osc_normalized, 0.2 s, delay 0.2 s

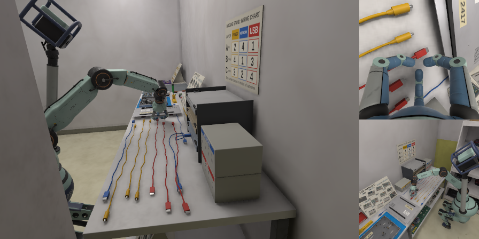R 512 415 25, -10 50 -86, 77 58 25, 20, tips 0 -18 132, 16 9 133, -16 9 132. Base. Camera 536 -974 448, 8 95 -31, 99 -10 -6

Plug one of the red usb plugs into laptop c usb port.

[-0.020, 0.003, -0.022, -0.011, -0.008, 0.000, 0.81, 0.000, -0.001, -0.002, 0.004, -0.004, 0.009, 0.003, -0.004, 0.004, 0.000, 0.000, 0.000]
